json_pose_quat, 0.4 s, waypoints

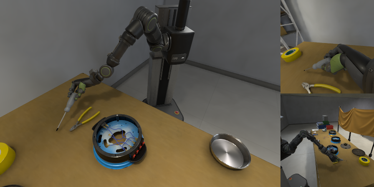R 349 -658 111, 60 -50 -63, -65 -76 0, 20, tips 16 30 113, 26 66 113, 6 67 115, -12 47 59, -26 45 54. Camera 909 -435 579, -73 16 -66, 20 98 2
{"arm": {"position": [0.349, -0.658, 0.111], "rotation": [0.147, 0.846, -0.311, 0.407], "gripper": 0.020, "thumb": [0.016, 0.030, 0.113], "index": [0.026, 0.066, 0.113], "middle": [0.006, 0.067, 0.115], "ring": [-0.012, 0.047, 0.059], "little": [-0.026, 0.045, 0.054]}}

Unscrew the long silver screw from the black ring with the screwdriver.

{"arm": {"position": [0.350, -0.658, 0.118], "rotation": [0.147, 0.847, -0.310, 0.405], "gripper": 0.002, "thumb": [0.023, 0.070, 0.092], "index": [0.023, 0.047, 0.108], "middle": [0.005, 0.047, 0.106], "ring": [-0.012, 0.047, 0.057], "little": [-0.026, 0.045, 0.052]}}
